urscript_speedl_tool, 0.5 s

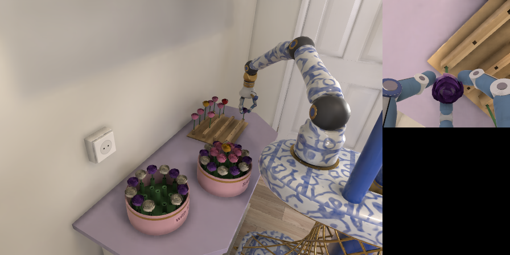R 329 627 1253, 0 100 0, -97 0 23, 33, tips 0 -24 147, 22 13 147, -20 12 147. Base. Camera 725, 2 52 86, 100 -3 0

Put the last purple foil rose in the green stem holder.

speedl(in_tool([0.001, 0.000, -0.051, 0.00, 0.00, 0.00]), a=5)
rq_move(227)
set_thumb([0.000, 0.007, -0.003])
set_index([-0.009, -0.005, -0.005])
set_middle([0.011, -0.006, -0.005])
set_base([0.000, 0.000, 0.000])
